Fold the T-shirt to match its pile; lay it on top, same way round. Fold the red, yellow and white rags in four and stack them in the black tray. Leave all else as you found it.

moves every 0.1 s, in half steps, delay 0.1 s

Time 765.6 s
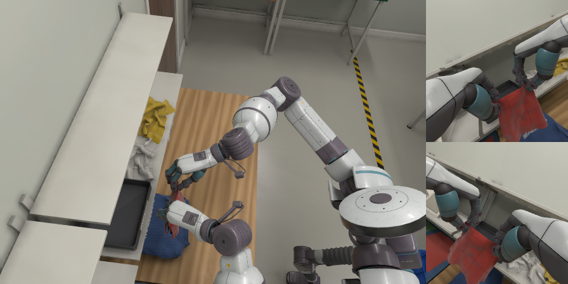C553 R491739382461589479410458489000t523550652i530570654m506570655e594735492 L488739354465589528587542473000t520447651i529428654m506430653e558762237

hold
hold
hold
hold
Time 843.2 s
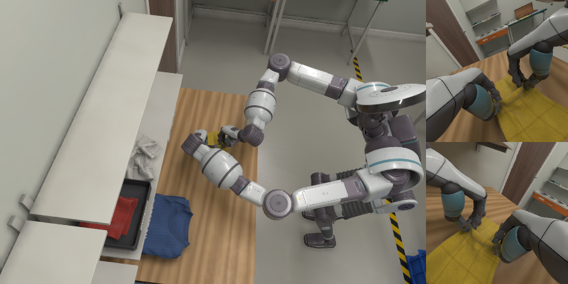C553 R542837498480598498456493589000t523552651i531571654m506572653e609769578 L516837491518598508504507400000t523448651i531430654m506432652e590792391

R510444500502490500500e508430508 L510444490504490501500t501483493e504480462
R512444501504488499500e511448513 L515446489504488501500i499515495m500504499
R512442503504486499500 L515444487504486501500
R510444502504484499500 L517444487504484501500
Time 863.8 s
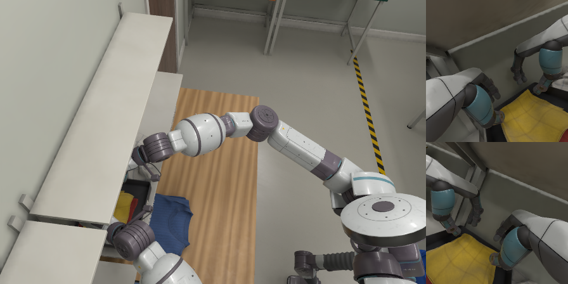C553 R426751385459589480411456490033t521531653i530584654m506584655e568741456 L423751355464589529585544471033t521469653i530416654m506416654e545752260

R517490498501500504500t500499500i500502500m500502500 L519492496499500504500t500502500i500498500m500498500
R531484497502500509500t500498500i500502500m500502500 L532484495501498506500m500498500
R544480494502500511500 L543480493500498508500m500498500
R555480494502500511500t500497500i500503500m500503500e532488542 L554482489500498510500t500502500i500498500m500497500e522498449
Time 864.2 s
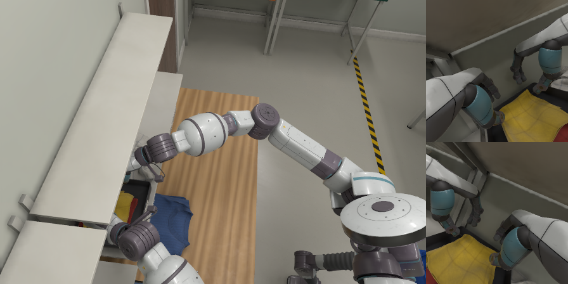C553 R430749384455587481413452490036t521530653i530586654m506586655e572740462 L427749355460587528584547472036t521470653i530414654m506414654e547753253

R561482493504500509500t500499500i500501500m500501500e534486542 L560484487499498512500m500498500e521498443
R566488490505502507500t500496500i500504500m500503500e534494542 L565490484498498510500t500504500i500496500m500497500e521502443
R568498489503502505500t500499500i500501500m500501500e530500540 L567498484499498506500t500502500i500498500m500499500e520506445
R569502487503500505500t500495500i500504500m500504500e531496536 L567504482497498503500t500504500i500496500m500496500e525506452
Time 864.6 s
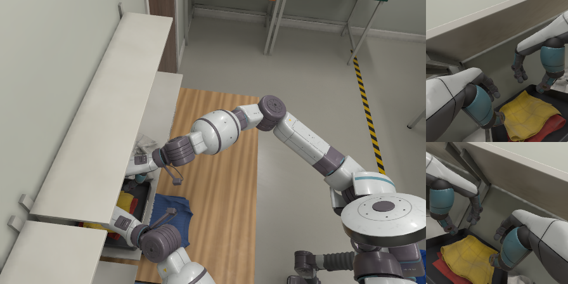C553 R444746382448584484416446490041t521527653i530589654m506589655e579739471 L441746352452584526580554473042t521473653i530411654m506411654e553753241

R571504487503500505500t500499500i500501500m500501500e529496533 L568504480497498505500t500502500i500499500m500499500e525506450
R573504484503502503500t501496500i500504500m500504500e528498531 L573506477497498505500t500505500i500496500m500496500e526504448
R576506482506502501500t501499500i500501500m500501500e525498526 L576508474495498503500t500502500i500499500m500499500e528504449
R579510479506502501500t500496500i500504500m500504500e523498524 L578510472496498501500t500504500i500496500m500496500e529504451
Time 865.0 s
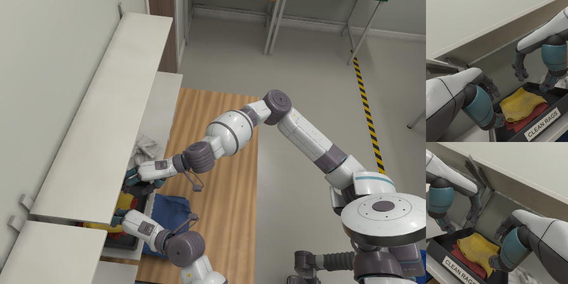C553 R459746380445582486418443489047t521524653i530592654m505592655e585739478 L456747347448582524578557474049t521477653i530408654m506408655e559755230

R579516479506502501500t500499500i500501500m500501500e522498521 L578514472496498501500t500501500i499499500m500499500e531504452
R572518481504502501500t500496500i500504500m500504500e519498517 L572518473496500501500t500504500i499496500m500496500e532504458
R564518481504502499500t500499500i500501500m500501500e514496511 L563518477496500499500t501501500i500499500m500499500e527504463
R548514486t500495500i500504500m500504500 L548514480496498499500t501504500i500496500m500496500
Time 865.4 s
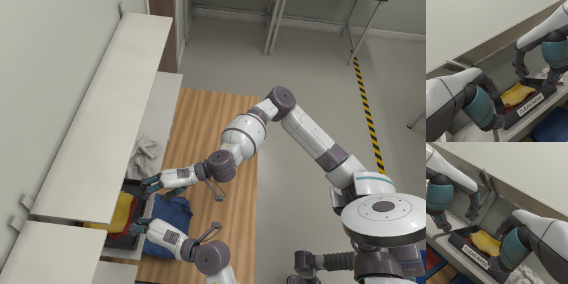C553 R475749376442581490420441488053t521522653i530595654m505595655e589739482 L472749342446581521577558473055t521479653i530405654m506404655e565756220

R533512489503502497500 L534510487
R517508496t500497500 L516508493m500498500
L504504499t500501500
hold
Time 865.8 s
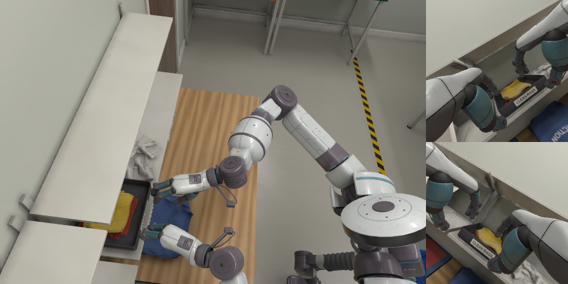C553 R482751374443582492419442488060t521518653i530598654m505598655e590739483 L478751339445581520577558473060t522482653i530402654m506402655e567757218

hold
L500500500498500500500
B500499500
B499496500
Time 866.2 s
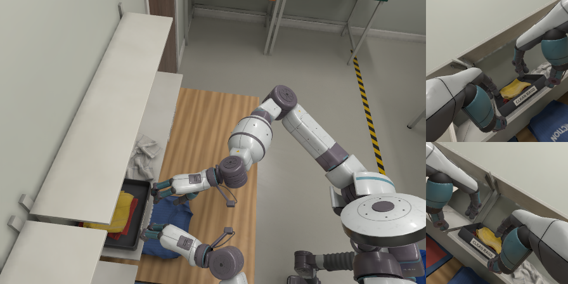C553 R482751374443582492419443488060t521518653i530598654m505598655e590738483 L478751339446582519577558473060t522482653i530402654m506402655e567757218

B498493500
B497489500
B496486500
B495484500
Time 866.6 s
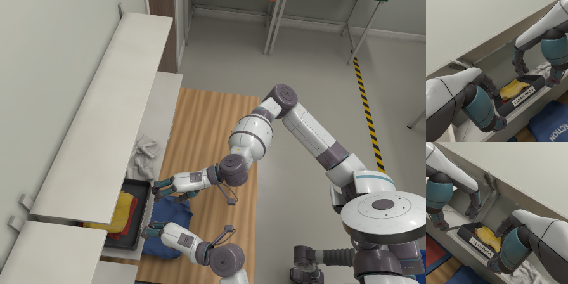C553 R483751377443582492419443488060t521518653i530598654m505598655e591738485 L479752342446582519577557472060t522482653i530402654m506402655e568757220

B494482500
B494479500
B493476500
B492473500
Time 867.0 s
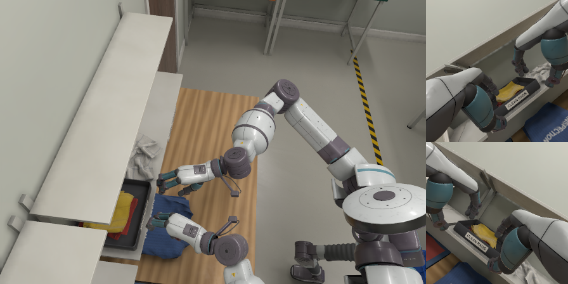C553 R486751385443582492419443488060t521518653i530598654m505598655e595738496 L483751350446582519577557472060t522482653i530402654m506402655e572757231

B491471500
B491470500
B491468500
B490466500
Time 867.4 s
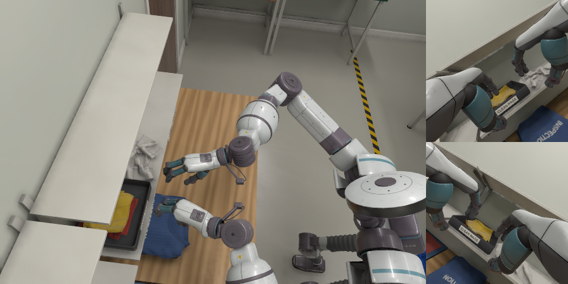C553 R491751396443582492419443488060t521518653i530598654m505598655e599738505 L487751361446582519577557472060t522482653i530402654m506402655e576757240

B490464500
B489463500
B489462500
B489461500
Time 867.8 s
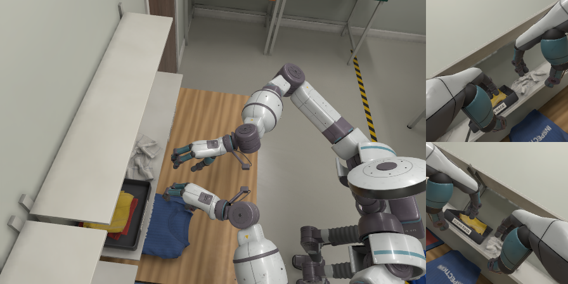C553 R498751413443582492419443488060t521518653i530598654m505598655e607738524 L494751378446582519577557472060t522482653i530402654m506402655e584757259

B488461500
B488461500
B488460500
B489460500
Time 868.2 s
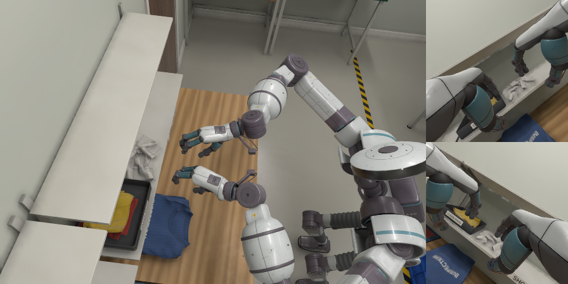C553 R504751430443582492419443488060t521518653i530598654m505598655e613738540 L501751395446582519577557472060t522482653i530402654m506402655e591757275

B489461500
B489461500
B488462500
B489463500
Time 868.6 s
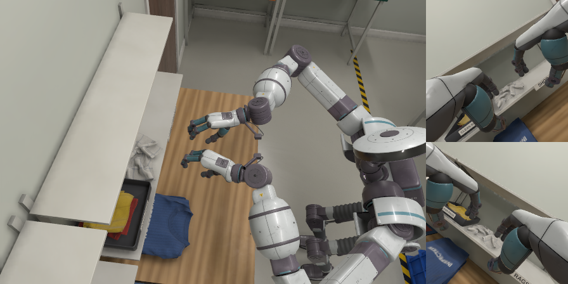C553 R511751446443582492419443488060t521518653i530598654m505598655e620738557 L507752411446582519577557472060t522482653i530402654m506402655e597757292

B489464500
B490465500
B490467500
B491469500
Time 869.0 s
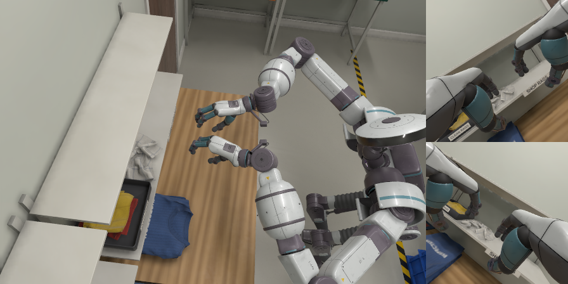C553 R517751459443582492419443488060t521518653i530598654m505598655e625738568 L513751424446582519577557472060t522482653i530402654m506402655e602757303

B492471500
B492474500
B493476500
B494478500
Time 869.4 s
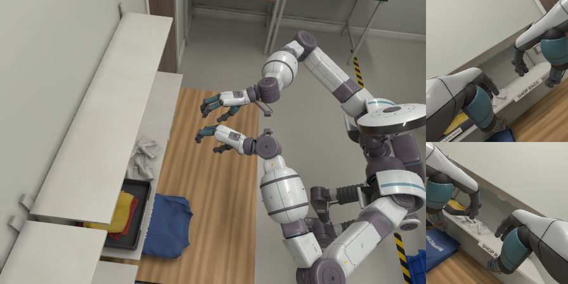C553 R522751473443582492419443488060t521518653i530598654m505598655e631738583 L518751438446582519577557472060t522482653i530402654m506402655e608757318

B494481500
B495484500
B496486500
B497489500
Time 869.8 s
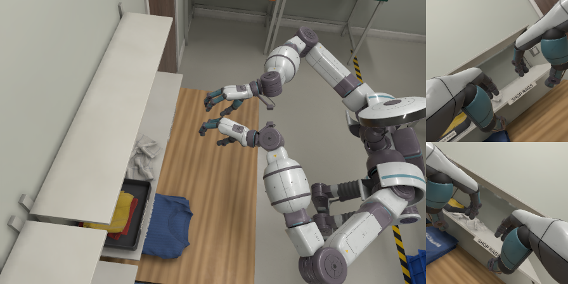C553 R525751481443582492419443488060t521518653i530598654m505598655e633738590 L522751446446582519577557472060t522482653i530402654m506402655e611757325

B498492500
B499495500
hold
hold
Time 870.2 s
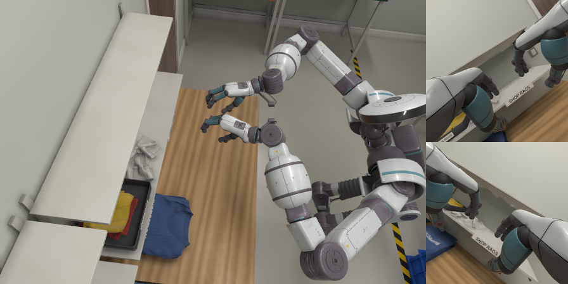C553 R526751484443582492419443488060t521518653i530598654m505598655e634738592 L523751449446582519577557472060t522482653i530402654m506402655e611757327

hold
R491502486 L491502486
R482506471 L480506471
R468510452 L468510450
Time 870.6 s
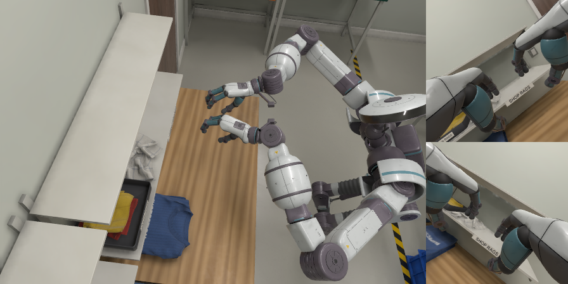C553 R525751482443582492419443488060t521518653i530598654m505598655e632739589 L521752447446582519577557472060t522482653i530402654m506402655e613758325

R457512437e453496446 L458514433e529512470
R449516427e447492435 L448516421e532512466
R445516424e444500430 L445516416502498500500e530514466
R445518426e444506428 L444516420e525514471
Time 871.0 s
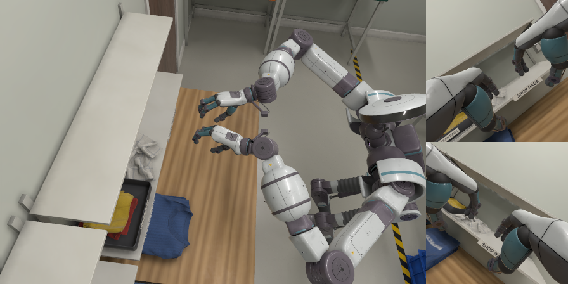C553 R516754468444582492419443488060t521518653i530598654m505598655e620738576 L512755432446582519577557472060t522482653i530402654m506402655e619760318

R446520430e450508429 L444518428e521512478
R446518439e457508435 L447516435
R449520445e462512440 L450516442
R449518454e467514445 L451516452
